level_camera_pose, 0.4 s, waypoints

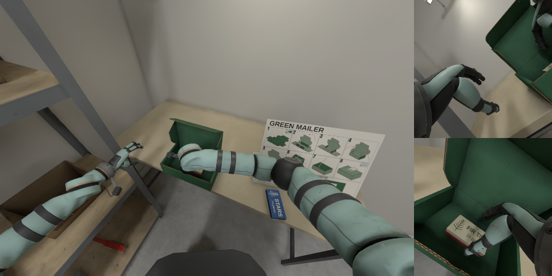R -63 523 380, -24 97 10, 38 0 92, 76, tips 13 -5 105, 18 83 106, 3 83 105. L -294 473 367, 27 71 65, -27 71 -65, 60, tips 13 -3 104, 18 -76 105, 3 -76 106. Base. Head -3 39. Camera 613, 0 71 71, 100 -1 0
R484631345476597510538500592076t500500500i500500500m500500500 L426618342527571565473571435060t500500500i500500500m500500500 B500500500 E500500

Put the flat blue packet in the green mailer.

R494623330477597510538500592076 L427618342527571565473570434060 E502500
